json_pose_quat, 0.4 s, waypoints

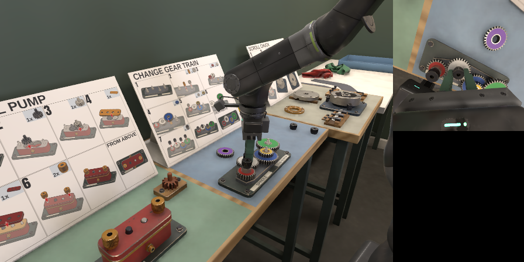R 472 -21 58, 0 0 -100, 68 -73 0, 25. Camera 57 524 442, 69 -59 -42, -65 -76 -1
{"arm": {"position": [0.472, -0.021, 0.058], "rotation": [0.001, 0.931, 0.365, 0.000], "gripper": 0.025}}

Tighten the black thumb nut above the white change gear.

{"arm": {"position": [0.471, -0.019, 0.057], "rotation": [0.000, 0.987, 0.163, -0.001], "gripper": 0.036}}
